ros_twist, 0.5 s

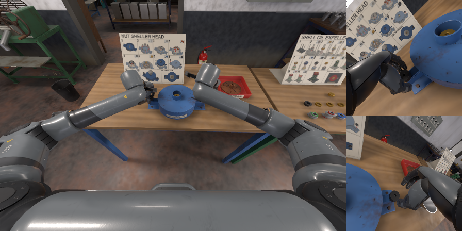R 596 -180 108, 8 -1 -100, 77 -63 7, 42, tips 15 17 123, 26 76 125, 6 76 125, -13 42 60. L 604 136 62, -1 0 -100, -99 13 1, 44, tips 16 -16 124, 26 -77 125, 6 -78 124, -13 -41 60. Base. Head 0 54. Camera 123 1 552, 58 0 -81, 0 -100 0

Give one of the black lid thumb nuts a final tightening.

right_twist: {linear: {x: -0.052, y: -0.103, z: 0.065}, angular: {x: -0.04, y: -0.43, z: 0.57}}
right_gripper: {position: 0.043}
right_thumb: {thumb_x: 0.002, thumb_y: 0.002, thumb_z: 0.000}
right_index: {index_x: 0.000, index_y: 0.000, index_z: 0.000}
right_middle: {middle_x: 0.000, middle_y: 0.000, middle_z: 0.000}
right_ring: {ring_x: 0.001, ring_y: -0.003, ring_z: 0.011}
left_twist: {linear: {x: 0.000, y: -0.001, z: 0.002}, angular: {x: 0.00, y: -0.01, z: 0.75}}
left_gripper: {position: 0.045}
left_thumb: {thumb_x: 0.002, thumb_y: -0.002, thumb_z: 0.000}
left_index: {index_x: 0.000, index_y: 0.000, index_z: 0.000}
left_middle: {middle_x: 0.000, middle_y: 0.004, middle_z: 0.001}
left_ring: {ring_x: 0.000, ring_y: 0.003, ring_z: 0.007}
cmd_vel: {linear: {x: 0.000, y: 0.000}, angular: {z: 0.000}}
head: {pan: 0.00, tilt: 0.00}
